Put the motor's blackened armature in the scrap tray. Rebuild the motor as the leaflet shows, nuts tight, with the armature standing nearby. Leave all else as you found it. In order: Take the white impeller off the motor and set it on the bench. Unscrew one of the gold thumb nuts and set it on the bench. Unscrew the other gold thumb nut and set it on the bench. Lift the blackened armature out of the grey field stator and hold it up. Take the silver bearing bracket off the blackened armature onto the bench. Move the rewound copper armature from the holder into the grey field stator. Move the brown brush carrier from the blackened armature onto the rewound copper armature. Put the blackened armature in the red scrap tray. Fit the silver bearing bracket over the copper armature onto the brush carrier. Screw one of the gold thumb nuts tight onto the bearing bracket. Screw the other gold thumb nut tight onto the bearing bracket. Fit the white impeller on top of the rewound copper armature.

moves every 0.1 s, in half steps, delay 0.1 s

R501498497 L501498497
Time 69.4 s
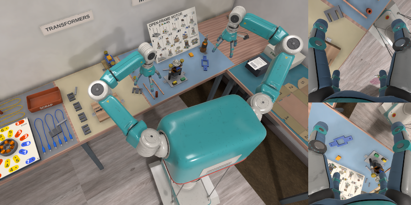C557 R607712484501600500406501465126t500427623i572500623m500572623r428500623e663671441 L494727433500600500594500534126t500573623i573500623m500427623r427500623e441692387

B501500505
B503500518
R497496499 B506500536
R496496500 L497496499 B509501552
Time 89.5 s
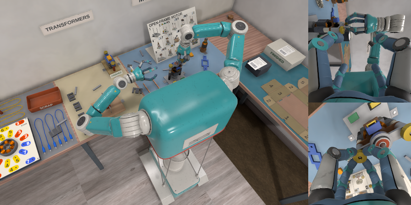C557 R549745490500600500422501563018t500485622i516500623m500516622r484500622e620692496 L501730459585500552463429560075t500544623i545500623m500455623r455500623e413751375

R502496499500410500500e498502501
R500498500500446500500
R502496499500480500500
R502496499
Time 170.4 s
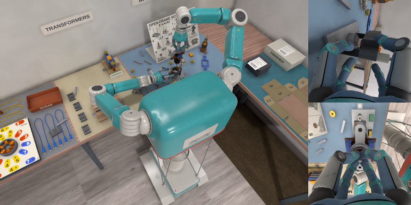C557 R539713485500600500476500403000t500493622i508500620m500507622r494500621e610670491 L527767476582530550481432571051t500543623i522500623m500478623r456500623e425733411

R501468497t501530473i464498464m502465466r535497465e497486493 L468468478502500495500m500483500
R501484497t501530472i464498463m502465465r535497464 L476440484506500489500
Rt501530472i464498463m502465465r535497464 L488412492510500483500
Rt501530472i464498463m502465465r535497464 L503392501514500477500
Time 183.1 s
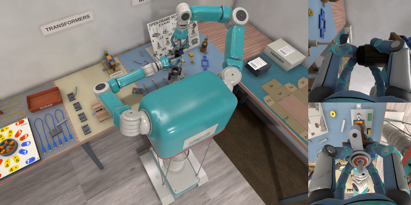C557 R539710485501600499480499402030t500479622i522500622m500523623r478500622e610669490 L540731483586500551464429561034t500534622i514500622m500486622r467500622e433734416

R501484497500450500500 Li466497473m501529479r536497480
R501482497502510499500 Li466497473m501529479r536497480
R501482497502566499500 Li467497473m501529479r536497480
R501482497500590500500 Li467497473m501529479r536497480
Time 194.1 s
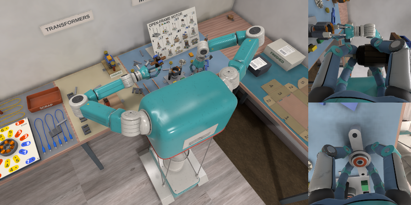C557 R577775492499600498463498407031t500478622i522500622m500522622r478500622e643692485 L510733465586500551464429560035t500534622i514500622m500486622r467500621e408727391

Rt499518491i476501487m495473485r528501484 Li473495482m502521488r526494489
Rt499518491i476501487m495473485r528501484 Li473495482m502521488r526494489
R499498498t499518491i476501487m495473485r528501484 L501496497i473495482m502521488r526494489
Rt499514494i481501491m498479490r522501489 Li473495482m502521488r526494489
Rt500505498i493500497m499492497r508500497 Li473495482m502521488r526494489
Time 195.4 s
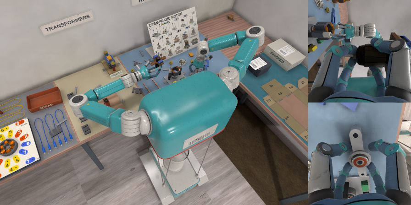C557 R577775492499600498463498407048t500469623i531500623m500531623r469500623e643692485 L510733465586500551464429561035t500534622i514500622m500486622r467500621e408727391

Li473495482m502521488r526494489
Li473495482m502521488r526494489
Li473495482m502521488r526494489
Li473495482m502521488r526494489
Li473495482m502521488r526494489
R501496497 Li473495481m503521488r526494489
R501486497 Li473495481m503521488r526494489
R502470499 Li473494481m503521488r526494489
R500442500 Li473494481m503521488r526494489
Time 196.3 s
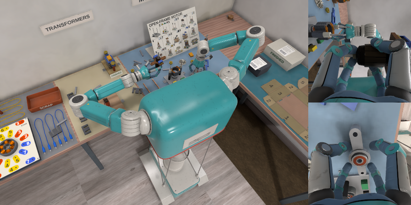C557 R577773492499600498463498407048t500469623i532500623m500531623r469500623e644691484 L510733465586500551464429561035t500534622i514500622m500486622r467500621e408727391

R499418498 Li473494481m503521488r526494489
R501396497 Li473494481m503521488r526494489
R503382501500498500500 Li473494481m503521488r526494489
R504380511500494500500 Li473494481m503521488r526494489
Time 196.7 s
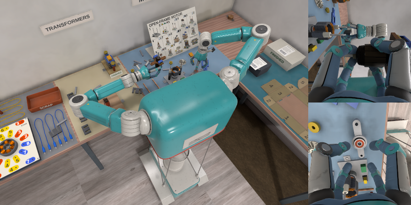C557 R577756492499600498463498407048t500469623i532500623m500531623r469500623e647686481 L510733465586500551464429560035t500534622i514500622m500486622r467500621e408727391

R509392529500494500500 Li473494481m503521488r526494489
R519420559500494500500 Li473494481m503521488r526494489
R528450586502494499500e496490500 Li473494481m503521488r526494489
R533476605502494499500 Li473494481m503521488r526494489
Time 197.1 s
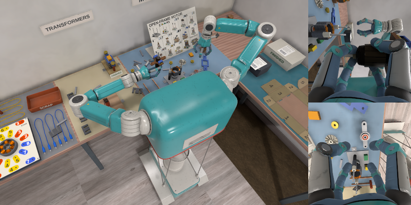C557 R580736501499600498467498406048t500469623i532500623m500531623r469500623e648681477 L510733465586500551464429560035t500534622i514500622m500486622r467500621e408727391

R535490615502494499500 Li473494481m503521488r526494489
R539498618502494499500 Li473494481m503521488r526494489
R539500618502494499500 Li473494481m503521488r526494489
R538498616502496499500 Li473494481m503521488r526494489
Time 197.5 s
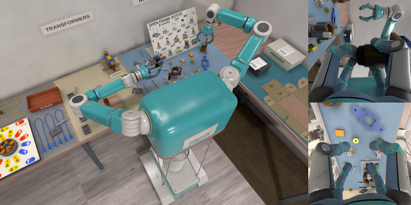C557 R588734526499600498471498404048t500469623i532500623m500531623r469500623e645682480 L510733465586500551464429561035t500534622i514500622m500486622r467500621e408727391

R536498611504496499500 Li473494481m503521488r526494489
R532504595504496499500 Li473494481m503521488r526494489
R523510575504496499500 Li473494481m503521488r526494489
R513518544503496501500 Lt500483494i473494481m503521488r526494489
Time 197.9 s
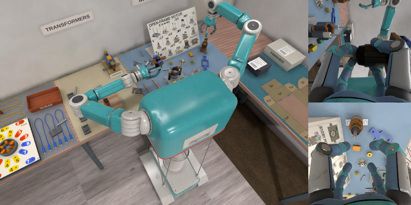C557 R595735548500600499474499403048t500469623i532500623m500531623r469500623e635685488 L510733465586500551464429561035t500534622i514500622m500486622r467500621e408727391

R507522519 Li473494481m503521488r526494489
R503514503 Li473494481m503521488r525494490
Li473494481m503521488r525494490
Li473494481m503521488r525494490
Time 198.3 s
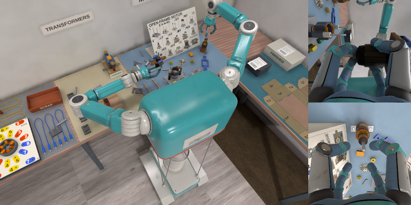C557 R596739552500600499476499403048t500469623i532500623m500531623r469500623e632688490 L510733465586500551464429561035t500534622i514500622m500486622r467500621e408727391

Li473494481m503521488r525494490
R504496499t500503500i495500500m500496500r504500500 Li473494481m503521488r525493490
R511502496502500499500t500504500m500495500 Li473494481m503521488r525493490
R517510493i495500500r505500500 Li473494481m503521488r525493490
R517524493t500504501i496500500m500496500r504500500 Li473494481m503521488r525493490
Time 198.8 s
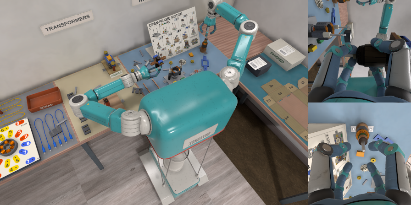C557 R597740552500600500476500403044t500471623i529500623m500529623r471500623e633688490 L510733465586500551464429561035t500534622i514500622m500486622r467500621e408727391

R509538494t500504499i492500498m500493498r507500498e509508496 Li473494481m503521488r525493490
R505548496t500502500i498500500m500498500r502500500e504510500 Li473494481m503521488r525493490
R502548499t500506498i490500497m500491497r509500497 Li473494481m503521488r525493490
R502540499t500500501i502500501m500502501r499500501 Li473494481m503521488r525493490
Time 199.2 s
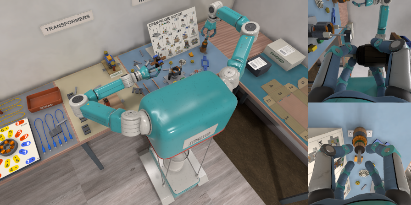C557 R599748551500600500476500403034t500476622i523500622m500523622r477500622e635690489 L510733465586500551464429561035t500534622i514500622m500486622r467500621e408727391

R501530497t500499501m500502501r498500501 Li473494481m503521488r525493490
R499514498 Li473494481m503521488r525493490
R499502498 Li473494481m503521488r525493490
Li473494481m503521488r525493490
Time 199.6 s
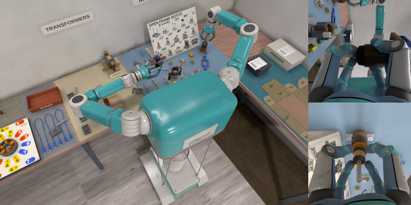C557 R599755551500600500476500403034t500476623i523500623m500524623r476500623e635692490 L510733465586500551464429561035t500534622i514500622m500486622r467500621e408727391

Li473494481m503521488r525493490
Rt500505500i495500500m500496500r504500500 Li473494481m503521488r525493490
Rm500495500 Li473494481m503521488r525493490
Rt500505500i494500500r505500500 Li473494481m503521488r525493490
Rt500505500i494500500m500495500r505500500 Li473494481m503521488r525493490
Rt500505500i494500500m500495500r505500500 Li472494480m503521488r525493490
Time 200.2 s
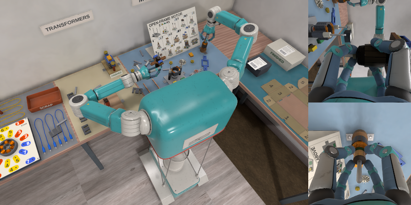C557 R599755551500600500476500403027t500480623i520500623m500521623r479500623e635692490 L510733465586500551464429561035t500534622i514500622m500486622r467500621e408727391

Rt500505500i494500500m500495500r505500500 Li472494480m503521488r525493490
Rt500505500i494500500m500495500r505500500 Li472494480m503521488r525493490
Rt500502499i497500499m500497499r502500499 Li472494480m503521488r525493490
Rt500509495i486500492m500486493r514500493 Li472494480m503521488r525493490
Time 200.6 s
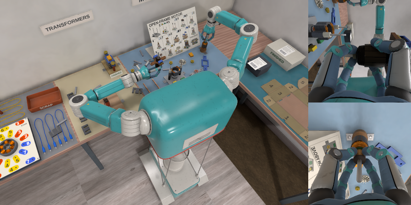C557 R599755551500600500476500403019t500485624i515500625m500518624r482500624e635692490 L510733465586500551464429560035t500534622i514500622m500486622r467500621e408727391

Rt500517489i475500483m500474484r525500484 Li472494480m503521488r525493490
Rt500522486i469500477m500469478r531500478 Li472494480m503521488r525493490
Ri470500478 Li472494480m503521488r525493490
Li472494480m503521488r525493490
Rt500520487r530500480 Li472494480m503521488r525493490
Li472494480m503521488r525493490
R501494497 Li472494480m503521488r525493490
R501482497 Li472494480m503521488r525493490
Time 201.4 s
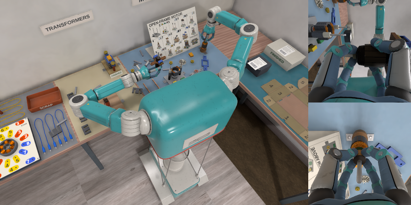C557 R599755552500600500476500403016t500486623i513500623m500516623r484500623e635692490 L510733465586500551464429561035t500534622i514500622m500486622r467500621e408727391

R501468497 Li472494480m503521488r525493490
R499450498 Li472494480m503521488r525493490
R501434497500502500500 Li472494480m503521488r525493490
R501408497500504500500 Li472494480m503521488r525493490
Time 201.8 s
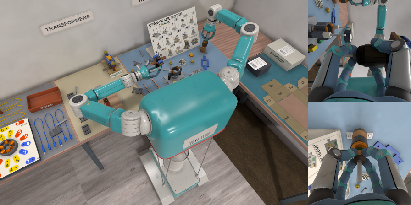C557 R599750551500600500476500403016t500486623i513500623m500516623r484500623e635690489 L510733465586500551464429561035t500534622i514500622m500486622r467500621e408727391

R499388496500504500500 Li472494480m503521488r525493490
R490380487500504500500 Li472494480m503521488r525493490
R478388472500506500500 Li472494480m503521488r525493490
R458416448500508500500 Li472494480m503521488r525493490
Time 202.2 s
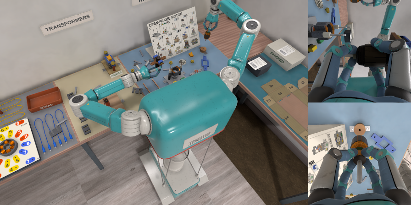C557 R598729551500600500473500404016t500486623i513500623m500516623r484500623e633684488 L510733465586500551464429561035t500534622i514500622m500486622r467500621e408727391

R437446424500506500500 Li472494480m503521488r525493491
R422472408500506500500e509476486 Li472494480m503521488r525493491
R416490402500506500500 Li472494480m503521488r525493490
R415496401500506500500 Li472494480m503521488r525493490
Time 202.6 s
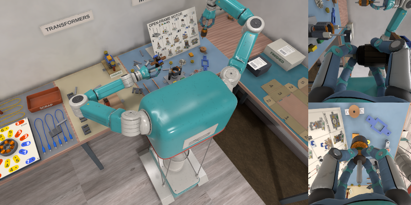C557 R586717537500600500468501405016t500486622i513500623m500516623r484500623e635678485 L510733465586500551464429561035t500534622i514500622m500486622r467500621e408727391

R415496401498506501500 Li472494480m503521488r525493490
R416496402498506501500 Li472494480m503521488r525493490
R414496403498506501500 Li472494480m503521488r525493490
R416496402498506501500e455480512 Li472493480m503521488r525493490
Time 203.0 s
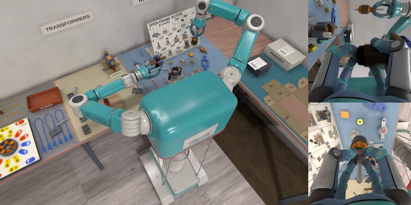C557 R567717516500600501464501407016t500486622i513500623m500516623r484500623e632675486 L510733465586500551464429561035t500534622i514500622m500486622r467500621e408727391

R416496402500506500500e446474511 Lt500484495i472493480m503521488r525493490
R417502402500506500500e438476512 Li472493480m503521488r525492490
R423512410498506501500e434486513 Li472493480m503521488r525492490
R440538431498506501500e445498513 Li472493480m503521488r525492490
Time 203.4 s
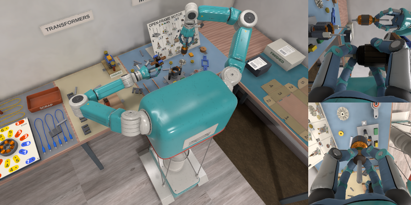C557 R549718496500600501460501408016t500486622i513500623m500516623r484500622e620670488 L510733465586500551464429560035t500534622i514500622m500486622r467500621e408727391

R461556455500506500500 Li472493480m503521488r525492490
R482552477500506500500 Li472493480m503521488r525492490
R496536489 Li472493480m503521488r525492490
R500516496 Li472493480m503521488r525492490
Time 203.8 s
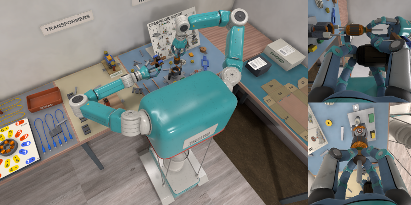C557 R539728485501600500457501410016t500486622i513500623m500516623r484500623e611671491 L510733465586500551464429561035t500534622i514500622m500486622r467500621e408727391

Li472493480m503521488r525492490
Li472493480m503521488r525492490
Li472493480m503521488r525492490
R502496499 Li472493480m503521488r525492490
R504508499 Li472493480m503521488r525492490
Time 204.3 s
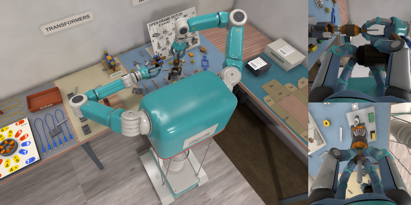C557 R539731485500600500456500410016t500486622i513500623m500516623r484500623e611672491 L510733465586500551464429561035t500534622i514500622m500486622r467500621e408727391

R504520499 Li472493480m503521488r525492490
R504536499 Li472493480m503521488r525492490
R502546499 Li472493480m503521488r525492490
R501546497 Li472493480m503521488r525492490
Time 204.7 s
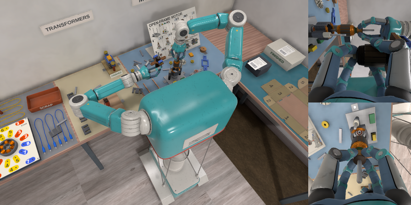C557 R540736485500600500456500410016t500486622i513500623m500516623r484500623e611675492 L510733465586500551464429561035t500534622i514500622m500486622r467500621e408727391

R501538497 Li472493480m503521488r525492490
R501532497500498500500 Li472493480m503521488r525492490
R501526497500496500500 Li472493480m503521488r525492490
R501518497500486500500 Li472493479m503521488r525492490
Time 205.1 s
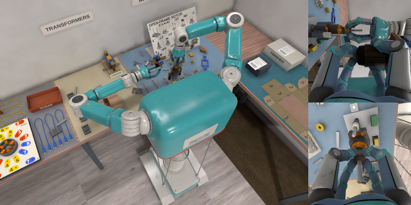C557 R540745485500600500457500410016t500486622i513500623m500516623r484500623e610679494 L510733465586500551464429561035t500534622i514500622m500486622r467500621e408727391

R499512498501476502500i471501478m499470478r529501480 Li472493479m503521488r525492490
R500510500501470502500 Li472493480m503520488r525492490
R502510499500470500500i471501479m499470479r529501480 Li472493480m503520488r525492490
R502514499500470500500i471501479m499470479r529501480 Li472493480m503520488r525492490
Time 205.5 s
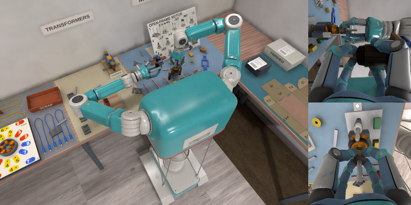C557 R540749485500600500471500404016t500486622i513500623m500516623r484500622e610682495 L510733465586500551464429560035t500534622i514500622m500486622r467500621e408727391

R501516497500472500500i471501479m499470479r529501480 Li472493480m503520489r525492490
R501516497500474500500i471501479m499470479r529501480 Li472493480m503520489r525492490
R501512497499480498500i471501479m499470479r529501480 Li472493480m503520489r525492490
R501508497499488498500i471501479m499470479r529501480e496502501 Li472493480m503521488r525492490
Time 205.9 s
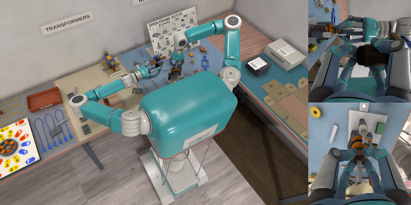C557 R539752485500600500491500400016t500486622i513500623m500516623r484500622e609684496 L510733465586500551464429560035t500534622i514500622m500486622r467500621e408727391

Ri471501479m499470479r529501480e496498500 Li472493480m503521488r525492490
Ri471501479m499470479r529501480 Li472493480m503520488r525492490
Ri471501479m498470479r529501480 Li472493480m503520489r525492490
R504502499500502500500i471501479m498470479r529501480 Li472493480m503520488r525492490
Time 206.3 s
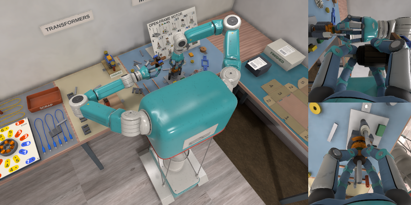C557 R539753485500600500497500400016t500487622i513500623m500516623r484500622e609684496 L510733465586500551464429560035t500534622i514500622m500486622r467500621e408727391

R504504499500508500500i471501479m498470479r529501480 Li472493480m503521488r525492490
R502506499500516500500i471501479m498470479r529501480 Li472493480m503521488r525492490
R501510497500526500500i471501479m498470479r529501480 Li472493480m503520488r525492490
R501514497499534498500i471501479m498470479r529501480 Li472493480m503520489r525492490
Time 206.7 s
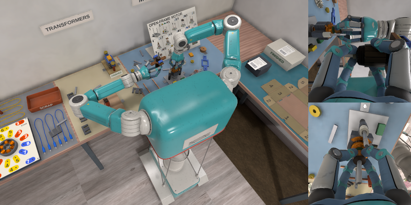C557 R539753485500600500489500401016t500487622i513500623m500516623r484500622e609684496 L510733465586500551464429560035t500534622i514500622m500486622r467500621e408727391

R504516499499540498500i471501479m498470479r529501480 Li472493480m503520488r525492490
R504520499499540498500i471501480m498470479r529501481 Li472493480m503521488r525492490
R504522499499532498500 Li472493480m503521488r525492490
R504524499499524498500 Li472493480m503520488r525492490
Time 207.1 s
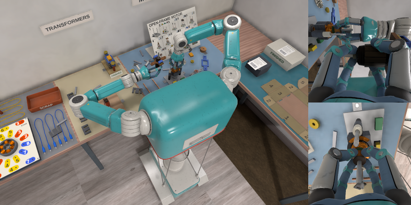C557 R539753485500600501464501407015t500487622i513500622m500516622r484500622e609683496 L510733464586500551464429560035t500534622i514500622m500486622r467500621e408727391

Li472493479m503520488r525492490
Li472493480m503520488r525492490
Li472493480m503520489r525492490
Li472493480m503520489r525492490
Rt500516491i477500485m500477486r523500486 Li472493479m503520488r525492490
R502510499t500506497i491500496m500491496r509500496 Li472493480m503521488r525492490
R502496499t500499500i501500500m500501500r499500500 Li472493480m503521488r525491490
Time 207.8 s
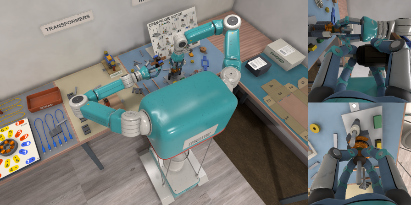C557 R539753485499600501458501409016t500486622i513500622m500516622r484500622e609683496 L510733464586500551464429560035t500534622i514500622m500486622r467500621e408727391

R502484499t500498500i502500500m500502500r498500500 Li472493479m503520488r525491490
R501470497t500497500i503500500m500502500r497500500 Li472493479m503520488r525491490
R501444497t500496500i503500500m500503500r497500500 Li472493479m503520488r525491490
R501424497t500487500i514500500m500512500r488500500 Li472493480m503520489r525491490
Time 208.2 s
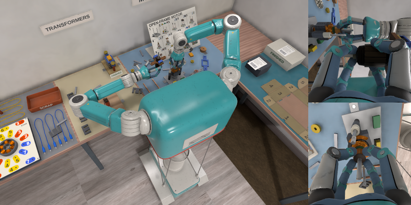C557 R539750485500600500457500410021t500484623i516500623m500518623r481500623e609682495 L510733465586500551464429561035t500534622i514500622m500486622r467500621e408727391

R502410499500498500500t500483500i518500500m500515500r485500500e508456482 Li472493480m503520489r525491490
R501398497500496500500t500486500m500513500 Li472493480m503520489r525491490
R501386497500492500500 Li472493480m503520488r525491490
R500376496500490500500 Li472493480m503521488r525491490
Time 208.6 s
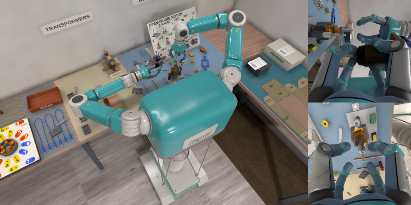C557 R539732485500600500458500409049t500468623i531500623m500531623r469500623e611673492 L510733465586500551464429561035t500534622i514500622m500486622r467500621e408727391

R495376493500490500500 Li472492480m503521488r525491490
R484382487500490500500m500501500 Li472492479m503520488r525491490
R459408473500490500500 Lt500485495i472492479m503520488r525491490
R433436458500488500500 Li472492479m503520488r525491490
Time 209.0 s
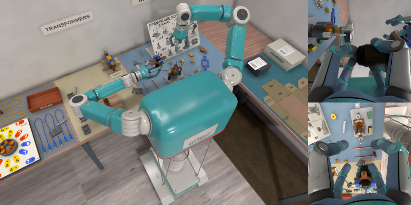C557 R538706484500600500465500406055t500466623i535500623m500534623r466500623e609664487 L510733465586500551464429560035t500534622i514500622m500486622r467500621e408727391

R413464444500488500500e409470483 Li472492479m503520488r525491490
R404486437500490500500e401476479 Li472492480m503520489r525491490
R412498442500494500500 Li472492480m503520489r525491490
R428504454500494500500 Li472492479m503520488r525491490
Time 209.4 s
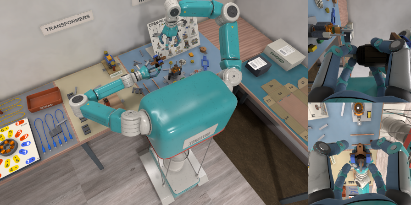C557 R518698472500600500473500404055t500466623i535500623m500534623r466500623e586657482 L510733465586500551464429560035t500534622i514500622m500486622r467500621e408727391

R456510470 Li472492479m503521488r525491490
R481516484499496503500 Li472492480m503521488r525491490
R496512495 Li472492479m503520488r525491490
Li472492479m503520488r525491490
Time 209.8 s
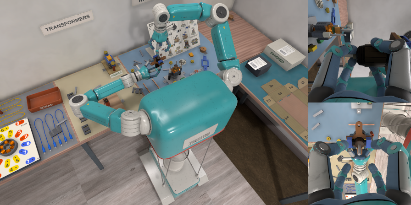C557 R510700467500600500476500403055t500466623i535500623m500534623r466500623e579658481 L510733465586500551464429561035t500534622i514500622m500486622r467500621e408727391

Li472492479m503520488r525491490
Li472492479m503520488r525491490
Li472492480m503520489r525491490
Li472492480m503520489r525491490
R501498497 Li472492480m503520489r525491490
Li472492480m503521488r525491490
Li472492480m503521488r525491490
Li472492480m503520488r525491490
Li472492479m503520488r525491490
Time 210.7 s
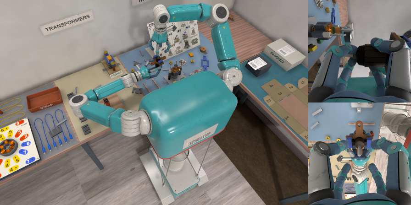C557 R510701467500600499476499403055t500466623i535500623m500534623r466500623e580658481 L510733465586500551464429560035t500534622i514500622m500486622r467500621e408727391

Li472492480m503520488r525491490
R499502498501500497500 Li472492479m503520488r525491490
R497512497501500493500 Li472492480m503520489r525491490
R492528497504498488500 Li472492480m503520489r525491490
R490544496505496485500 Li472492480m503520489r525491490
R494552496503498486500 Li472492480m503521488r525491490
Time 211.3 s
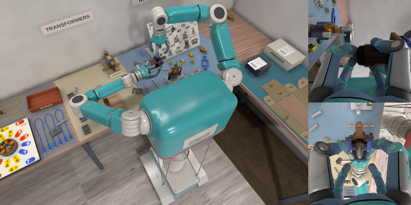C557 R509704467504600501477502403055t500466623i535500623m500534623r466500623e576659481 L510733465586500551464429560035t500534622i514500622m500486622r467500621e408727391

R501550497 Li472492480m503521488r525491490
R504544500 Li472492480m503520488r525491490
R506536500 Li472492479m503520488r525491490
R506528498 Li472492480m503520488r525491490
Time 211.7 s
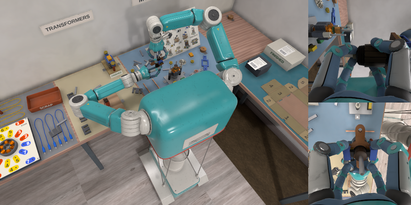C557 R508715467511599502478504403055t500466623i535500623m500534623r466500623e573663482 L510733465586500551464429561035t500534622i514500622m500486622r467500621e408727391

R504522499 Li472492479m503520488r525491490
R502514499 Li472492480m503520489r525491490
Li472492480m503520489r525491490
Li472492480m503520489r525491490
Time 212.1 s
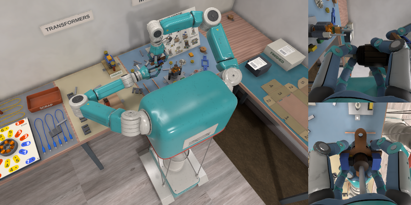C557 R509721467511599502478504403055t500466623i535500623m500534623r466500623e573665484 L510733465586500551464429561035t500534622i514500622m500486622r467500621e408727391

Li472492480m503521488r525491490
Li472492480m503521488r525491490
Rt500507501i496500501m500496501r504500501 Li472492480m503520488r525491490
Li472492479m503520488r525491490
Rt500507500i496500501m500496501 Li472492480m503520488r525491490
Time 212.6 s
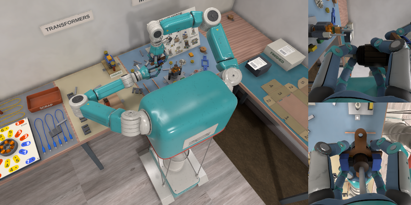C557 R509721467511599502478504403051t500469623i533500623m500533623r467500623e573665484 L510733465586500551464429561035t500534622i514500622m500486622r467500621e408727391

R501498497i495500500m500495500r505500500 Li472492480m503520488r525491490
Ri494500500m500494500r506500500 Li472492480m503520489r525491490
Rm500493499 Li472492480m503520489r525491490
Rt500502499i495500499m500493498r506500499 Li472492480m503520489r525491490
Rt500503499i493500498m500492498r508500498 Li472492480m503521488r525491490
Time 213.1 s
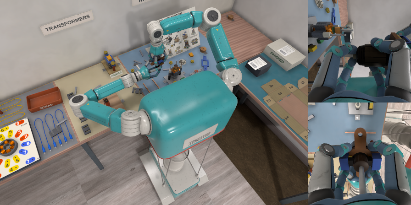C557 R509721467511599502478504403043t500472623i528500624m500529624r471500624e573665484 L510733465586500551464429561035t500534622i514500622m500486622r467500621e408727391

Ri492500498 Li472492480m503521488r525491490
Rt500504500i492500498m500492498r508500498 Li472492480m503520488r525491490
Rt500505500 Li472492480m503520488r525491490
Li472492480m503520488r525491490
Li472492479m503520488r525491490
